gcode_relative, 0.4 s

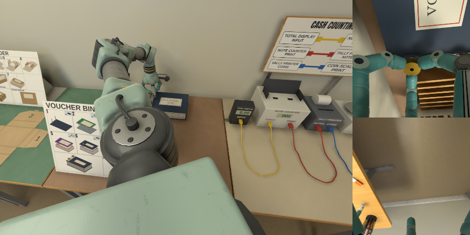R 245 -707 200, 0 0 -100, 90 44 0, 142, tips 0 -101 134, 88 51 134, -88 50 134. L 147 796 67, 0 1 -100, -2 -100 -1, 20, tips 0 19 131, 15 -8 131, -15 -8 131. Base. Head 72 47. Camera 47 76 643, 21 64 -74, 95 -32 0

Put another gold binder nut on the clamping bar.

T2 G91 G1 X-0.4 Y0.5 Z0.8 A0.0 B0.0 C0.0 S22.5
T2 M100 (thumb) 0.0 5.5 1.6
T2 M100 (index) 6.1 -4.3 3.0
T2 M100 (middle) -6.8 -4.1 3.0
